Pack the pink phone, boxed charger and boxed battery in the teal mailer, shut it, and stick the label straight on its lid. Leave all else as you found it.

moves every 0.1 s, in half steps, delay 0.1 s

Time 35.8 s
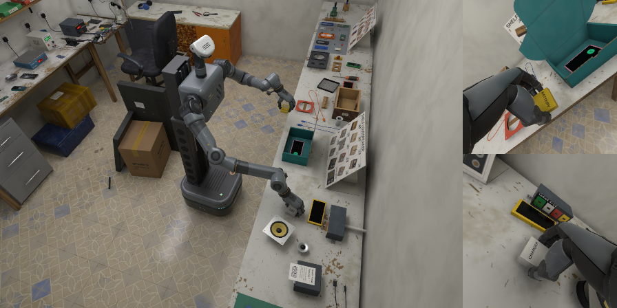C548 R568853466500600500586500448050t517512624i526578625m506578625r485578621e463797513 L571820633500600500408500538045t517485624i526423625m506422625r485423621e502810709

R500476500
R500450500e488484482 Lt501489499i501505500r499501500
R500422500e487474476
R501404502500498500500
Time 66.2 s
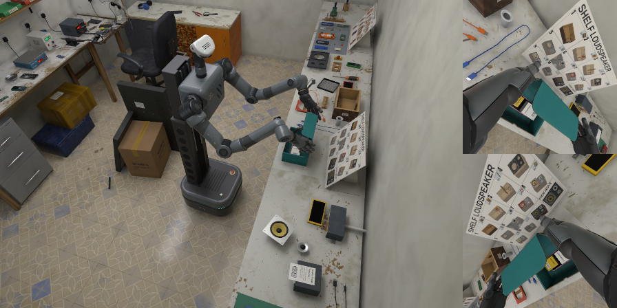C548 R589798554547525584542578453028t558603574i533643597m506653601r478645595e474809538 L602799591487525404438422488027t559397574i533359599m506347602r478355596e518814661

R520500526r500499502 L499500465
R521500524 L500500467
R518502525500500498500m500499502 L499502471498500500500r500504504
R498504522499500489500m500499502 L486506482494500492500i500498497r501504505e486514513
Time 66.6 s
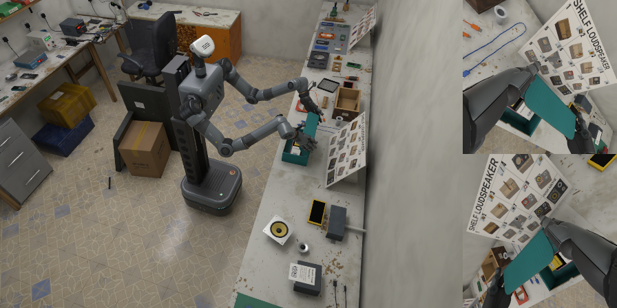C548 R593798558548526584541577452029t558603574i533643597m506655599r478648592e476807537 L603799585488527404438423486028t559397574i533359599m506345599r478353593e519813658

R478510521497498481500r501495506 L469510492490502483500m500503503e468532537
R463514524496498474500 L454514501486504476500i500498498m500504504r501505507e449544539
R459516525497498470500m500496506r501494507 L450518502484506475500i500498497m500504504r501505506e437548529
R459520523496496468500m500495506r501493508 L452522502484504473500r501506507
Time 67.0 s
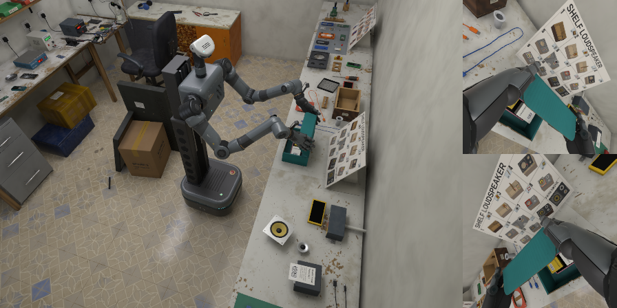C548 R588800561552525582551568447030t558603574i533643597m506657596r478648592e470813539 L597801586493525403427432488029t559397574i533358597m506345598r478353594e514818664

R461524523495496470500m500493508r501492509 L456524503484504473500i500499497m500503504r501507507
R461526523495496470500m500493509r501492509 L456528503484504473500i500499497m500505506r501506507e430534538
R463530524496496468500m500493508r501492509 L456530501484506473500i500499497m500504505e436526550
R465532524496496468500r501492509 L458532502484506473500i500499497r501506506e434522541
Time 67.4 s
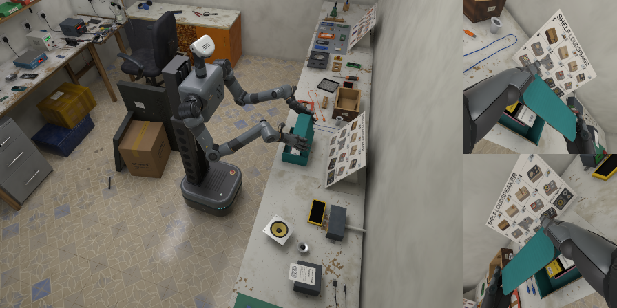C548 R580805564557519580564551442030t558603574i533643597m506656598r478646595e455823542 L589805589497520402414449492029t559397574i533357597m506345598r478355596e499826671

R465534524495496470500m500492509 L461536500484506473500i500499496m500505506r501506506e431520530
R467536523497496470500 L461538498484506473500i500498496
R470538521497494470500m500492509r501493507 L463540501484506473500i500498496m500505507r501506506
R472542522495494472500 L467542500484506473500i500500501m500506507
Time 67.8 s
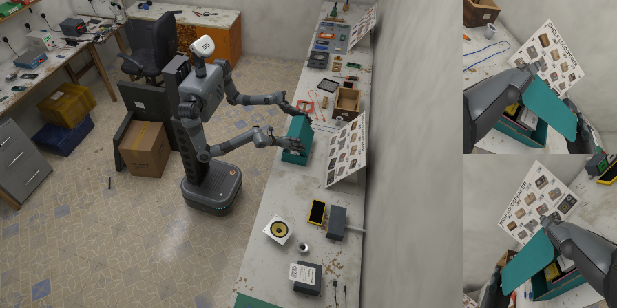C548 R573811566560512579574530439029t558603574i533643597m506655599r478644597e441829547 L581812591500513401405470496030t559397574i534356594m506344598r478356597e485830678

R476544521495496472500m500492509 L471542499484506473500i500502503m500508509r501506507
R479546519495496470500m500491509 L472546497486506474500m500507508
R481548518497494472500r501495506 L474546496486506476500m500508509
R485546517496494474500 L479544495487508476500m500508509r500503504
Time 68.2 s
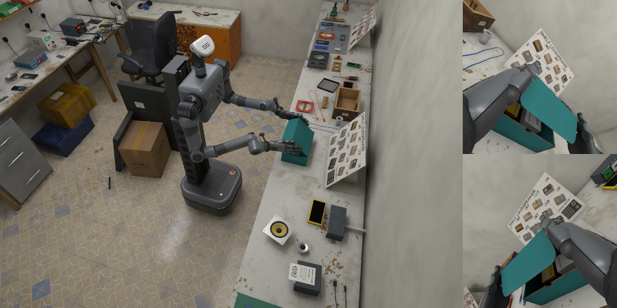C548 R567820568562505578578508438028t558603574i533643597m506654601r478643598e430831549 L576820593502505400400491497029t559397574i533357596m506345599r478357599e475831684

R488540515497494479500r501495505 L483538494488508481500m500509510
R495526513499494487500m500492509 L489526493492506490500m500510510
R500510508m500492509 L496510493m500510511r500503503
R498500500r500496504 L500500500r500502502
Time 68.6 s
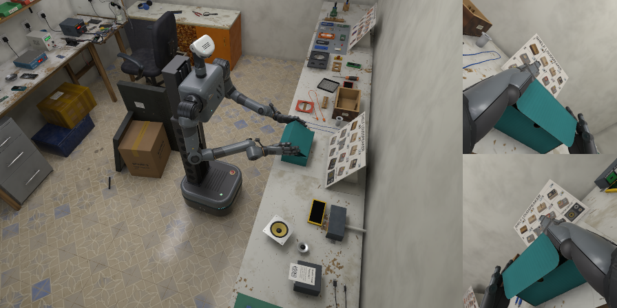C548 R565826569562499578578495438028t558603574i533643597m506652602r478643599e426830545 L574826594503500400400504497028t558397574i533357596m506347601r478358600e477828694

R497498489503492503500m500493507 L504496509r500502501
R493494478503494503500r500497503 L509494521499508504500r500501500
R492490467505496505500m500495504r500498502 L513490530500506506500
R490488458504496507500m500497503r500499501 L515488539502504507500m500502502
